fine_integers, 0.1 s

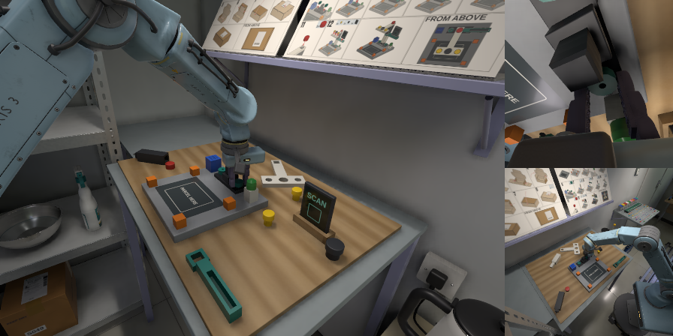R 596 -189 63, 0 0 -100, 60 -80 0, 26. Camera 43 -358 392, 87 19 -44, 24 -97 5
59580,-18928,6276,-29798,-9949,-39,2613

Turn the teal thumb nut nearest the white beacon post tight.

60175,-18550,6276,-31364,-1899,-38,2256
